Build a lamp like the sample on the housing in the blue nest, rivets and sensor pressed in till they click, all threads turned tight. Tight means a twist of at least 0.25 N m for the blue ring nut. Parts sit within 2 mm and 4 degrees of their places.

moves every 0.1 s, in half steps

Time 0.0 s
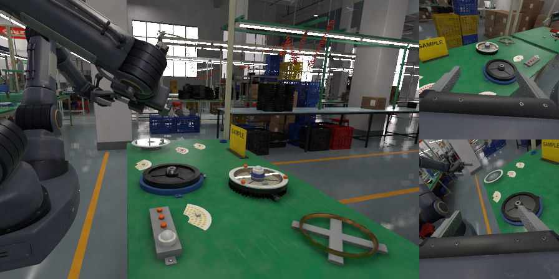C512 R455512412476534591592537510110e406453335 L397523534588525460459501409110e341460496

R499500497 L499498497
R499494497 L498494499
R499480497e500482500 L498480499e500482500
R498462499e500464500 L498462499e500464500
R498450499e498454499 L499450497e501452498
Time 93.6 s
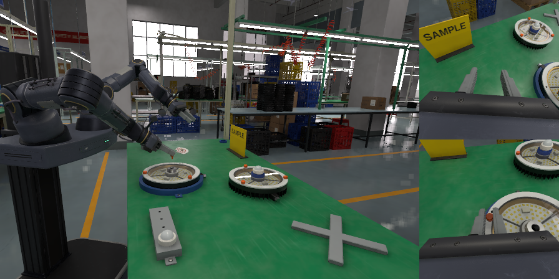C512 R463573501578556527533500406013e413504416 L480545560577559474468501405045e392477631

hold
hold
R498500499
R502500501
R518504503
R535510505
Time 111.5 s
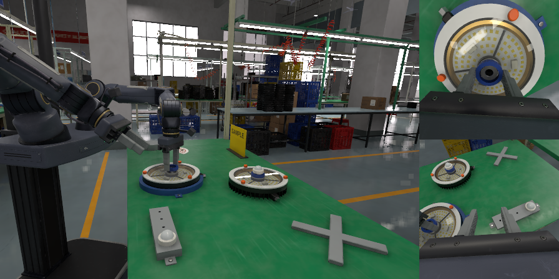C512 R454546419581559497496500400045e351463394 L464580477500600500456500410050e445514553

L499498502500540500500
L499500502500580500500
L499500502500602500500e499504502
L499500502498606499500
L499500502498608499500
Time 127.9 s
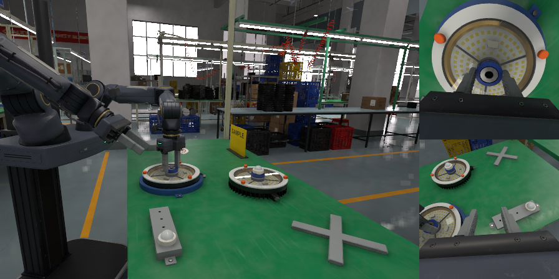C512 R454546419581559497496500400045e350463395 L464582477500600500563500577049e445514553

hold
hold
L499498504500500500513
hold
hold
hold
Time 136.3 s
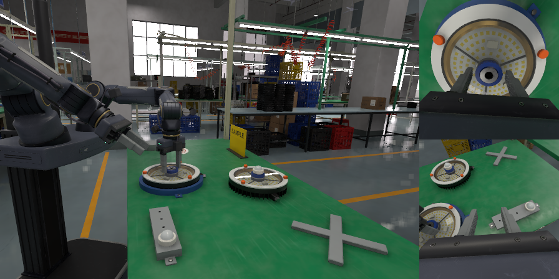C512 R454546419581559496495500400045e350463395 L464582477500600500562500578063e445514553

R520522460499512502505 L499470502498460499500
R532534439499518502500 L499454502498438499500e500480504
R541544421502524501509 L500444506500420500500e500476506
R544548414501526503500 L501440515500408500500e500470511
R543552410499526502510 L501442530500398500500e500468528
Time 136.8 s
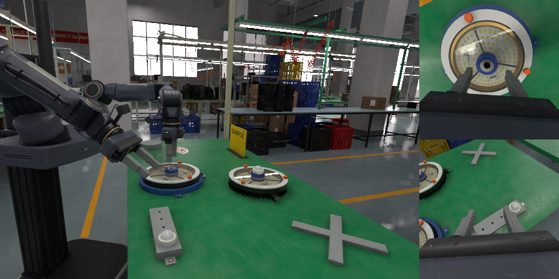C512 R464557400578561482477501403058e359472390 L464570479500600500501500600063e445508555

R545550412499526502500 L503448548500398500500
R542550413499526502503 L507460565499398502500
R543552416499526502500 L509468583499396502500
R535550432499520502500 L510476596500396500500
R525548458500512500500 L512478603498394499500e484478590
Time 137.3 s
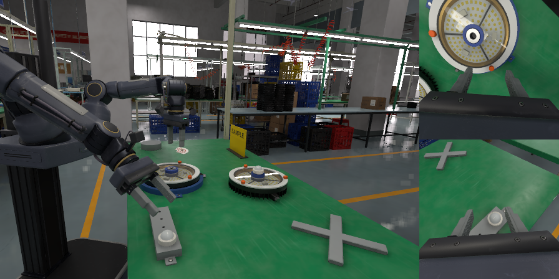C512 R475571380571562467458500409061e371485387 L467561498500600500421500562063e444500571

R512536481500506500500 L512478603494396500500e476482600
R503516497 L512478601486400497500e466484609
R499502502 L515476605478400491500e451478622
L518476608469402486500e433482635
L520476604461410479500e415486637
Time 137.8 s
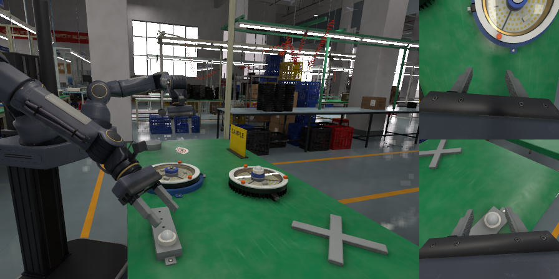C512 R476575378571562466457500410061e373490386 L471555525514598485403510477063e433495601

L524474604453414471500e396494638
L526472600449420465500e383502626
L527470603447422460500e374518615
L525470597447428460500e380534595
L520474587453438465500e399554573
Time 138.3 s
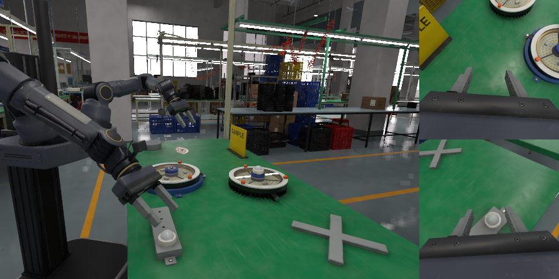C512 R476574378571562466457500410061e373490386 L477548550559574469444510417063e403497632

L516478575460448470500
L513482556473460477500
L508488535482476485500
L504494519492488493500
hold
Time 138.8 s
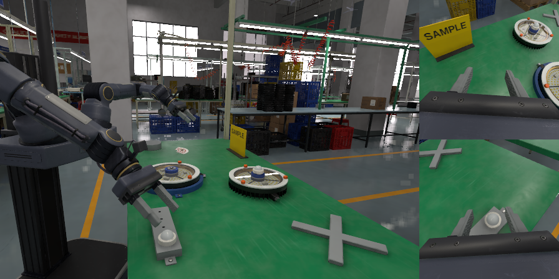C512 R476574378571562466457500410061e373490386 L480545561576559474468500405063e390509640

L500498500
hold
R498504499500500500496
R501516496
R504530491500500500492
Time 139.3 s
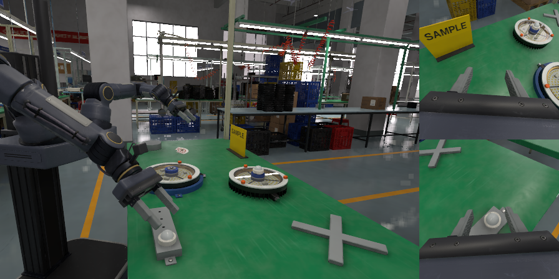C512 R476577378571562466457500410061e373492386 L480545561576559474468500405063e390509640

R504542489
R504544491
R502540494
R501528496499500497500
hold
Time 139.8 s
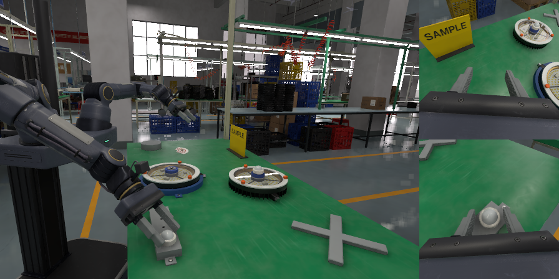C512 R477587376571561466457500410053e375502385 L480545561576559474468500405063e390509640

hold
hold
R497500501500500500475
hold
hold
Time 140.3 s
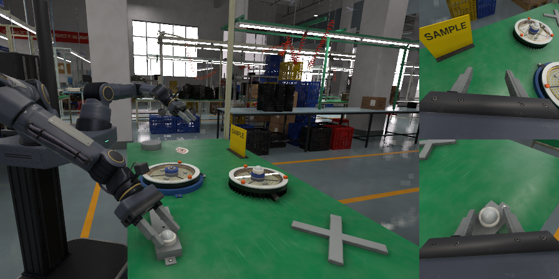C512 R477587376571561466457500410053e375503384 L480545560576559474468500405063e390509640

hold
hold
hold
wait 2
R500476500
R499450502
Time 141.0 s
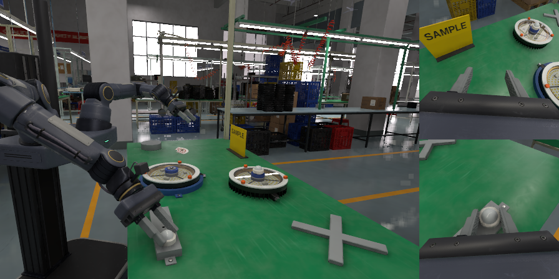C512 R477586376571561466457500410039e374502384 L480545560576559474468500405063e390509640

R494424515500496500500
R489414534500492500500
R483428566500484500500
R477454594500478500500
R471476609500474500500
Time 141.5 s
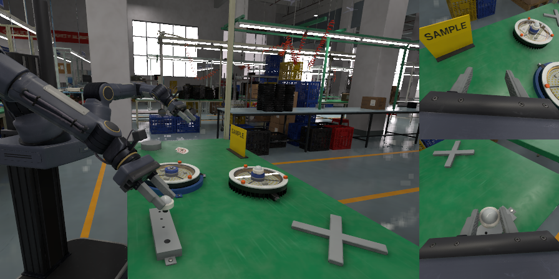C512 R474569388574561473466500406039e370485387 L480545561576559474468500405063e390509640

R469484614500474500500
R468488616500472500500
R471488615500472500500
R469488619500472500500
R468488616500474500500
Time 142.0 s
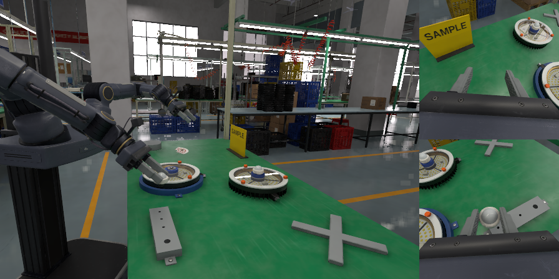C512 R466565418579561491489500401039e369482388 L480545561576559474468500405063e390509640

R468488616500474500500
R468490616502472501500
R468490616502472501500
R466488616500472500500
R466488616500472500500
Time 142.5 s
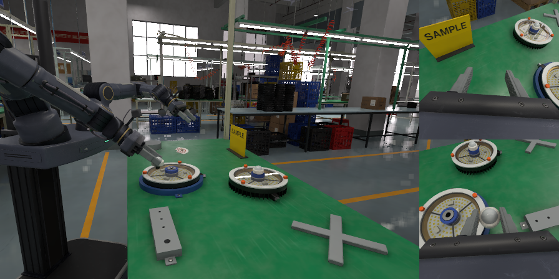C512 R458563448578562510514500401039e374481390 L480545561576559474468500405063e390509640

R467490614500474500500
R472504607500476500500
R479520595500478500500
R490536558500486500500
R499538525
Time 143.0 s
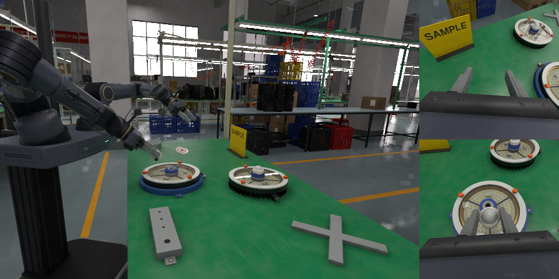C512 R452564472575562525532500405039e387488395 L480545561576559474468500405063e390509640

R500528504502498501500
R500510500
hold
hold
R515500506
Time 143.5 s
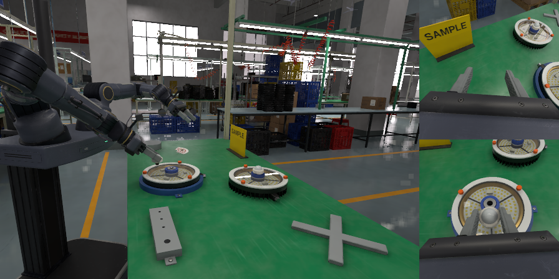C512 R453569474574562526533500406039e389492394 L480545561576559474468500405063e390509640

R534502511
R550506515
R552508516
R542512514
R530518511
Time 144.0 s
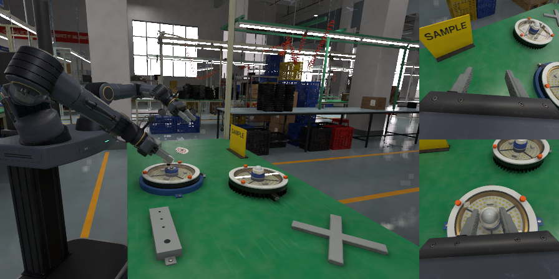C512 R464571477574562526533500406039e396494399 L480545561576559474468500405063e390509640

R514518503499500497500
R504514501
R498512499
R498514499
R498512499
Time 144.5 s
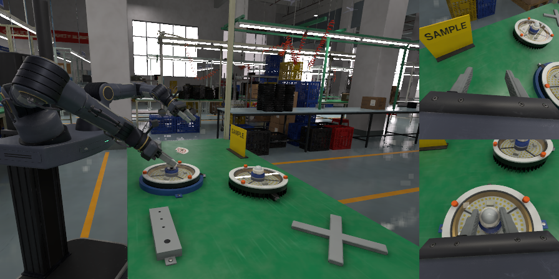C512 R466576478575561526533499406040e398499400 L480545561576559474468500405063e390509640

hold
hold
R498498499
R498500499
R498508499
R498518499
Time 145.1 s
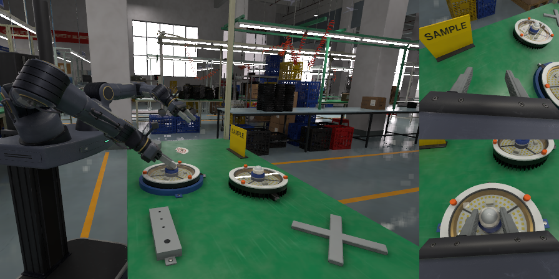C512 R466577478575561526534499406040e399501400 L480545561576559474468500405063e390509640

R498522499
R498528499
hold
hold
R498516499
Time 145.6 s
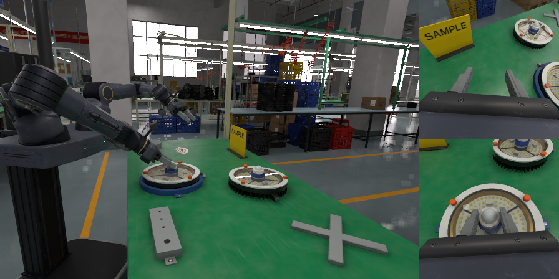C512 R466577478576559527534499406040e398504399 L480545561576559474468500405063e390509640

R498506499
R500500500
R500494500
hold
hold
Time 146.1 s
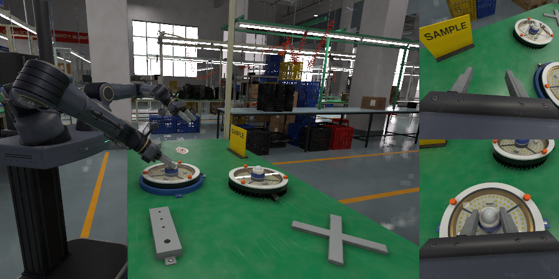C512 R466577478574561526534499406040e399501400 L480545561576559474468500405063e390509640

R498498499
hold
hold
hold
R498498499500500500516
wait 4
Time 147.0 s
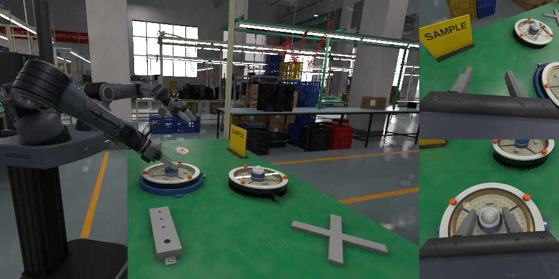C512 R466577478575561526533499406056e399501400 L480545561576559474468500405063e390509640

hold
R496498499
R496482499
R494460498
R492434493500502500500
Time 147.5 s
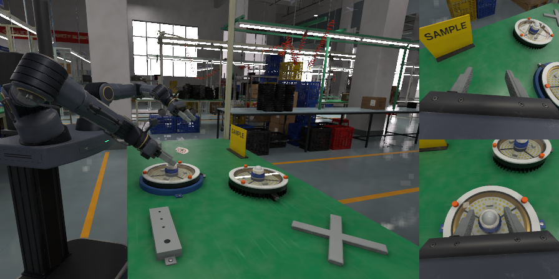C512 R466572477574562526533499406056e398497400 L480545561576559474468500405063e390509640

R487414484500504500500
R484418457501508498500
R481434428501512498500
R478456406501518498500
R477466399501520498500
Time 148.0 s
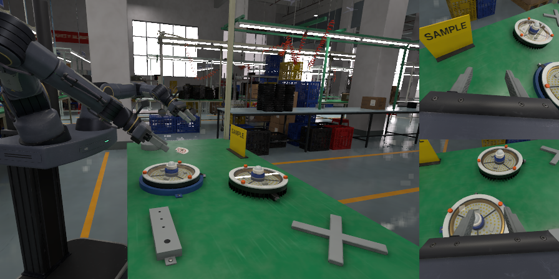C512 R461555462577561518523499403056e383477397 L480545561576559474468500405063e390509640

R477474397501520498500
R478472395501520498500
R478472395501520498500
R479474398501520498500
R479476400499520497500
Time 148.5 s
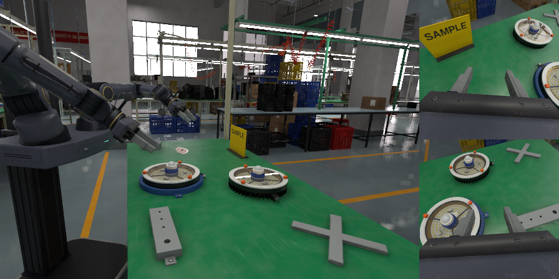C512 R456549435580560505506500400056e362468393 L480545561576559474468500405063e390509640

R479476404499518497500
R483478421501514498500
R486484441501512498500
R491490467
hold
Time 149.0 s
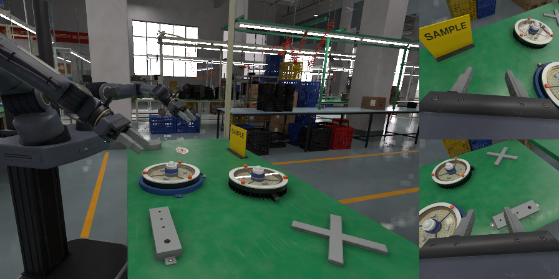C512 R453545420581559497496500400056e350463395 L480545561576559474468500405063e390509640

hold
hold
hold
hold
hold
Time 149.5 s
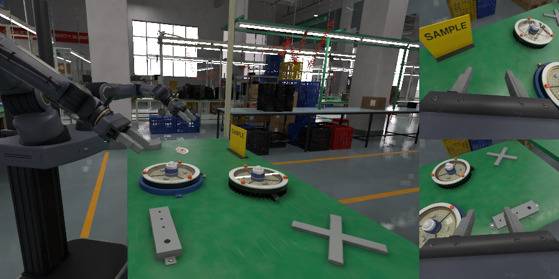C512 R453545420581558496496500400056e350463395 L480545561576559474468500405063e390509640

hold
hold
hold
hold
hold
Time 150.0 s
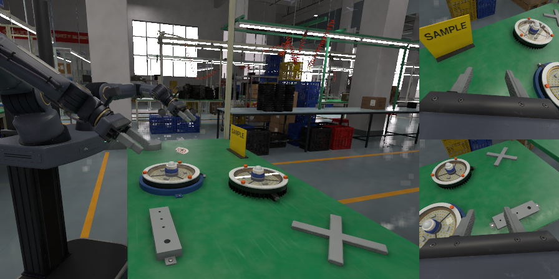C512 R453545420581558496496500400056e350463395 L480545561576559474468500405063e390509640

done
